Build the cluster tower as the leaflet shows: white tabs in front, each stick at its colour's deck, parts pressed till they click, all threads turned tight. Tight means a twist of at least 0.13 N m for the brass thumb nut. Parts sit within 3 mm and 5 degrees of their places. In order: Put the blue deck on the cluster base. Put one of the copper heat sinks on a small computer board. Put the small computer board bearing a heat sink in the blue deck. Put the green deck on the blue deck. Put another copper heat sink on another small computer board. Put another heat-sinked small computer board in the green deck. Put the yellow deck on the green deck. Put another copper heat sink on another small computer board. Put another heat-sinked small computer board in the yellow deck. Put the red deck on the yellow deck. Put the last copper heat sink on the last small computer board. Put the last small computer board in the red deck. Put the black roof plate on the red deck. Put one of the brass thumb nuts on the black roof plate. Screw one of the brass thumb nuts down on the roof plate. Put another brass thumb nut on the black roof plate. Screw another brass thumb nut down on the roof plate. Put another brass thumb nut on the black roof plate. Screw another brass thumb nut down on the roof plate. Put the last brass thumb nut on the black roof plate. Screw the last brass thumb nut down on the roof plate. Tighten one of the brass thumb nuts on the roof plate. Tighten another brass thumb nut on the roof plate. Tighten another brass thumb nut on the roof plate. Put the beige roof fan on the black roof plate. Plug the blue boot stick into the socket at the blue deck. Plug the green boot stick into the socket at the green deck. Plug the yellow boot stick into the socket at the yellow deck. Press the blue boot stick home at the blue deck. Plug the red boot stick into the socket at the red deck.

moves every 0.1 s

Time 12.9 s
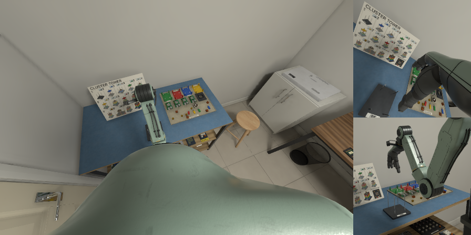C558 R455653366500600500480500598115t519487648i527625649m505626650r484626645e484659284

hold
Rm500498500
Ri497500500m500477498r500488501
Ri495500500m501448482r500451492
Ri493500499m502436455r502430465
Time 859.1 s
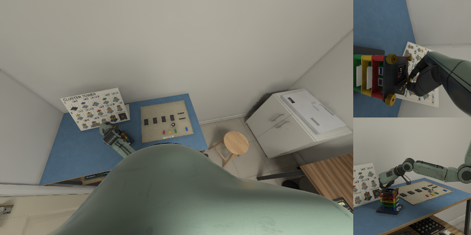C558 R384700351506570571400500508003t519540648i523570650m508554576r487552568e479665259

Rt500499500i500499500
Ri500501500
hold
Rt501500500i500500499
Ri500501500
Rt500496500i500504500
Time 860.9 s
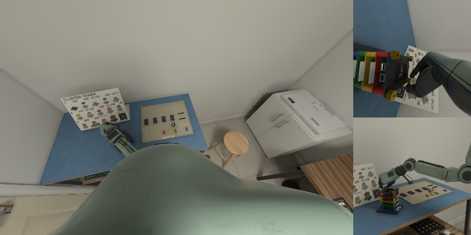C558 R384700351497569572400500496011t519535648i521578650m508552589r487548580e481665259

R503500501500484500500
R503500501500483500500
R503500501499484500500
R502500502499485500500
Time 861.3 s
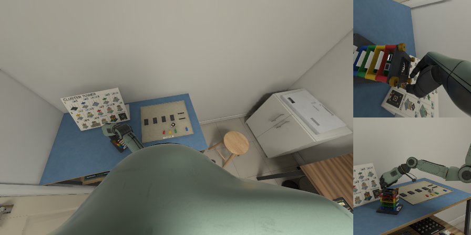C558 R384700351479569569404500471011t519535648i521578650m508552589r487548580e482665261

R501500502500489500500
R501500501500495500500
hold
hold
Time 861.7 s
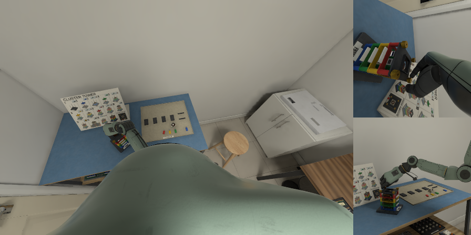C558 R384700351472569567408500461011t519535648i521578650m508552589r487548580e482665263

Rt500502501i500496500
Rt500503501i500495500
Rt500504500i500494500
Rt500506500i501494500
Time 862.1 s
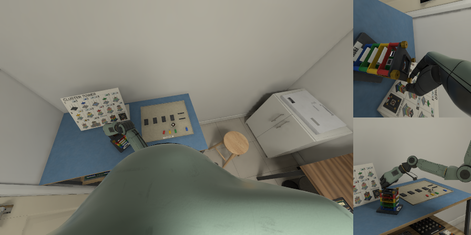C558 R384700351473569567408500462007t519537649i521574650m508552589r487548580e482665263

Rt500505500i500499500
Rt500501499i500497499
Rt501511496i502486495m500500498r500500498
R500500500t502522492i504476491m501500496r500500496
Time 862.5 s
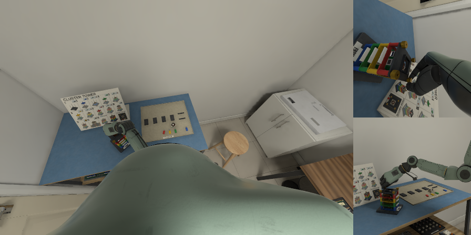C558 R384700351473569567408500462003t519540648i521571650m508552589r487549579e482665263

Rt504529489i506469487
Rm500500496r500500496
R501500498500503500500m500500496r500500497
R500500498500509500500m500500496r500500497
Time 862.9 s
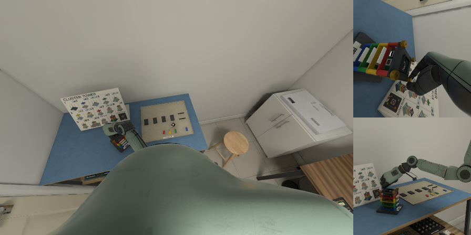C558 R384700351474569567407500463001t519541648i521570650m508552584r487549574e482665262

R499500498500514500500m500500496r500501497
R498500498500517500500
R498500498500517500500t504529488m500500496r500501497
R498500498500517500500
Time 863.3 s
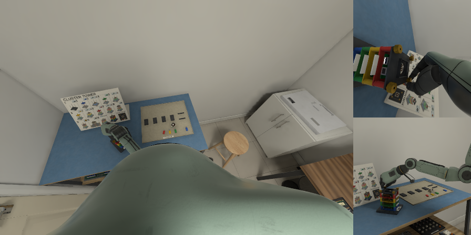C558 R384700352492569572401500489001t519541648i522569650m508553579r487550570e481665260

R498500498500516500500m500501497r500501497
R498500498500516500500
R498499498500512500500
Rm500501499r500501499
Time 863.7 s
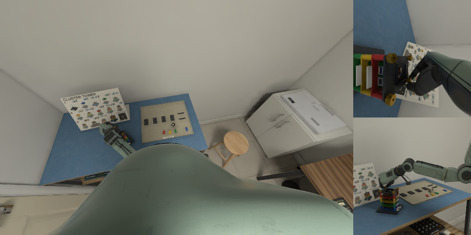C558 R384700351505570572400500508002t518540648i522569650m508554577r487551568e479665259

hold
hold
Rt503515495i503486495
Rt500499500i500499500
Ri500501500m500499500
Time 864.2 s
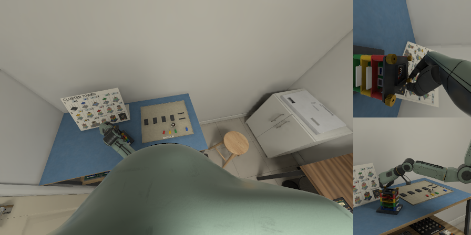C558 R384700351506570572400500509005t518538649i522570650m508555576r487551567e479665259

hold
Rt500501500
Rt500500499i500500499
R500500499t500496499i499505499m500500501r500499501
Rt501495500i499507500m500497504r500498506
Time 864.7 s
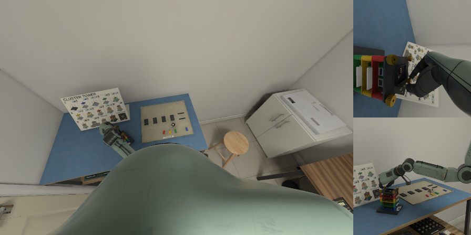C558 R384700351506570572400500509009t518535648i521574649m508553577r487551568e479665259

Rm500499508
Rt501500500m500499506r500499507
Rt501501500i499500500r500499506
Ri500499500m500500503r500499506
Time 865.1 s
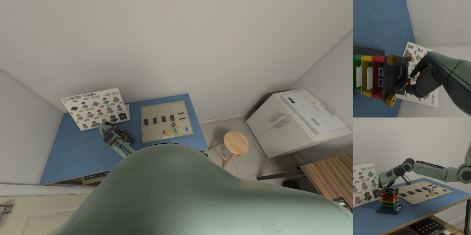C558 R384700351506570572400500509012t519534648i520579650m508552583r487549577e479665259

hold
Rt500501500m500500503
Rm499500503
R501500500500497500500
R502500500500491500500m500501502
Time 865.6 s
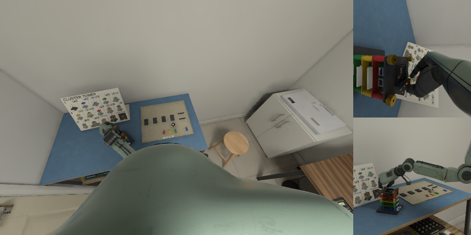C558 R384700351505570572400500507011t520535648i521578650m508551588r487548580e479665259

R503500500500486500500m500501502
R503500500500484500500
R503500501500484500500
R503500501500484500500
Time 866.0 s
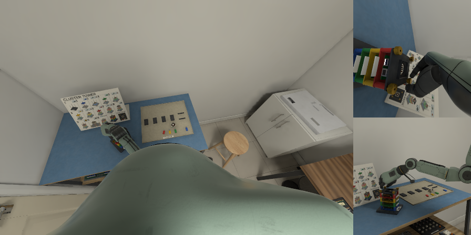C558 R384700351489569571401500484011t520535648i521578650m508552589r487548580e482665260

R503500501500484500500
R503500502500484500500
R502500502500485500500
R502500501500486500500
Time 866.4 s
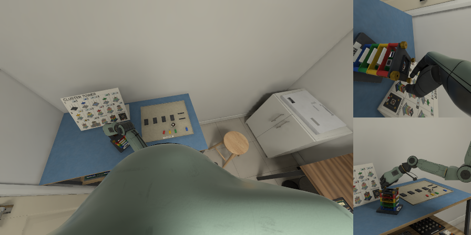C558 R385700351472569567408500461011t520535648i521578650m508552589r487548580e482665263

R502500501500489499500
hold
R500500500499499500500
hold
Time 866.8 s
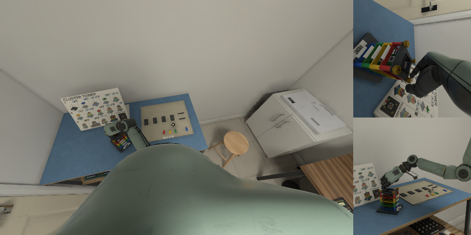C558 R385699351465569563412500452011t520535648i521578650m508552589r487548580e482664265

Rt500502500i500496500
Rt500504500i500495500
Ri501495500
Rt500504500i501495500
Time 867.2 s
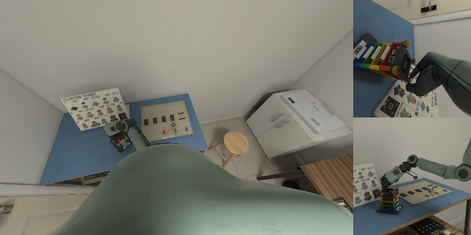C558 R385699351465569563412500452006t520538648i521574650m508552590r487548580e482664265

Rt500503500i500499500
Rt500499500i500498499
Rt501510497i502488496m500500498r500500498
Rt502521493i504477492m500499496r500500496
Rt503528489i505470487
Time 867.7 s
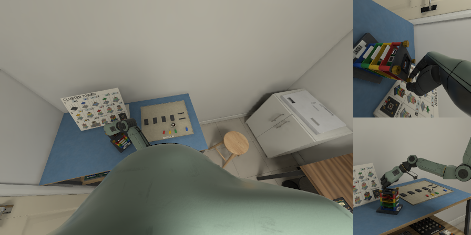C558 R385699351465569563412500452002t520540648i522571650m508552587r487548577e482664265

Rm500500496r500500496
R501501499500503500500t503528489m500500496r500500497
R500501498500509500500i503471487m500500496r500500497
R499501497500514499500m500500496r500501497
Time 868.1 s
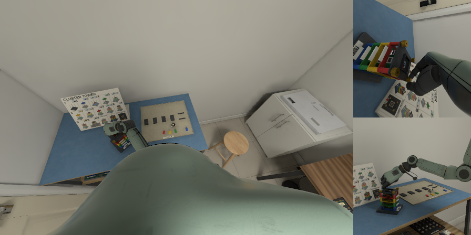C558 R384700351471569566408500460001t519541648i521570650m508552582r487548573e482665264

R498501498500516499500
R498500498500516500500m500500496r500501497
R498500498500516500500
R498500499500516500500t505528489i505472488m500501497r500501497
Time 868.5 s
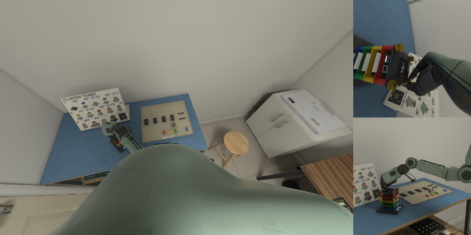C558 R384700351488570571401500483001t518541648i521570650m508552578r487550569e482665260

R498500499501516500500
R498500498501516500500
R498500498500515500500m500501499r500501499
R498500498500511500500
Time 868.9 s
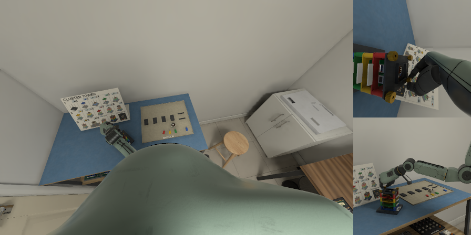C558 R384700351504569572400499506002t518540648i524570650m508554576r487551567e480665259

R499500498500506499500
Rt506529489i503473488
hold
hold
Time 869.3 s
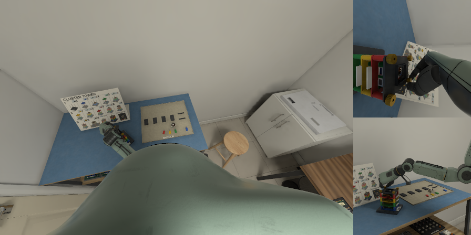C558 R384700351506569572400500509003t518540648i522570650m508554576r487551567e479665259

Rt504515495i503486495
Rt500501500i501500500
Rt500499500i501500500
Ri501500500
Ri500500499
Rt500500499
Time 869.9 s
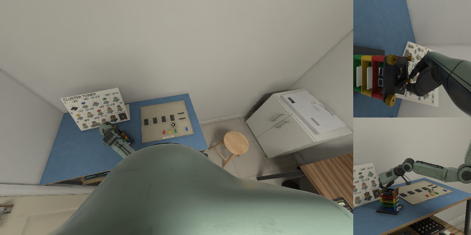C558 R384700351507569572400500509007t518538648i522572650m508554576r487551567e479665259

Rt500496500i499504500m500500501r500500501
Rt501496500i499506500m500500502r500498506
Ri498505500m500499508
Rt501499500i499502500m500499505r500499506
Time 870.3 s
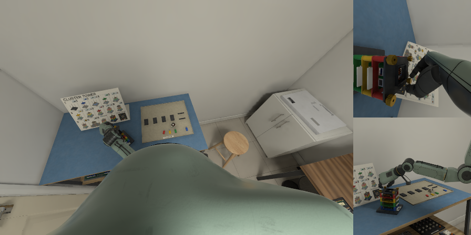C558 R384700351507569572400500509013t519534648i521578650m508553581r487549573e479665259

Rm500499508r500499507
Rm500500506
Rm500500506
Rt500501500r500500502
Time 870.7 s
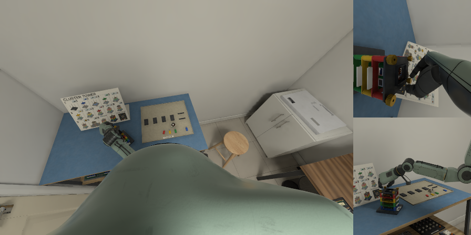C558 R384700351507569572400500509012t519534648i521578650m508552588r487548579e479665259

Rm500500502r500500501
R501500500500496500500
R502501500500489500500
R503501500500483501500
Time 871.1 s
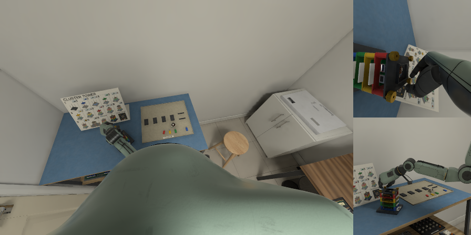C558 R384700351499569572400500498011t519535648i521578650m508552589r487548580e480665259

R503500501500481501500
R504500501500481500500
R503500501500481500500
R502500501500481500500
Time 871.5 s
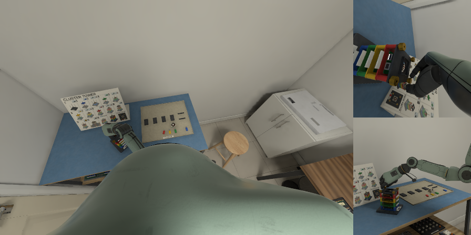C558 R384700351480569570404500473011t519535648i521578650m508552589r487548580e482665261

R502500502499481500500
R503500502499482500500
R503500502500483500500
R502500501500487500500
